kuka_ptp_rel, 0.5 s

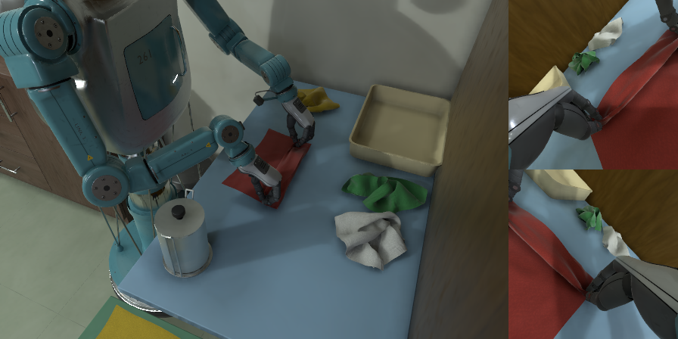R joints 22 13 -47 101 -3 -81 48, 434 -70 822, -8 0 -100, 100 0 -8, 0, tips 13 45 122, 18 55 125, 4 54 124. L joints 19 30 -38 106 15 -69 33, 449 177 822, -7 1 -100, -98 16 7, 0, tips 16 -45 123, 23 -56 125, 4 -53 125. Torso joints 368. Base. Camera 661 -713 1582, -26 67 -70, 93 37 0

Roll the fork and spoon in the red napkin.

R: PTP_REL {A1 -1.28, A2 0.82, A3 -0.91, A4 0.47, A5 -4.02, A6 3.44, A7 1.71}
L: PTP_REL {A1 -1.41, A2 0.22, A3 0.37, A4 -0.25, A5 -2.62, A6 4.43, A7 0.68}
